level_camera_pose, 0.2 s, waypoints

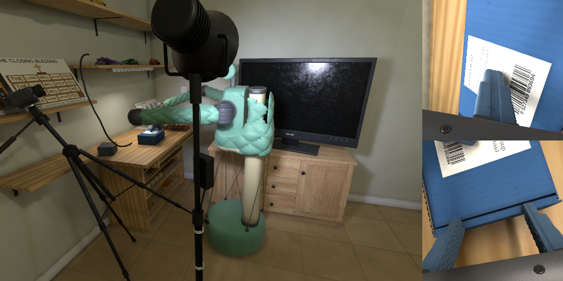R -506 561 2029, -13 85 -51, -97 1 25, 70. L -524 560 1921, -69 69 20, 67 72 -19, 0. Base. Camera 1458, 0 32 95, 100 0 0
R374640757487585449403501525070 L369640730431569520567572481000 B500500500

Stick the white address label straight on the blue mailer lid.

R374642757486585449403500526070 L377638728432571520568571480000
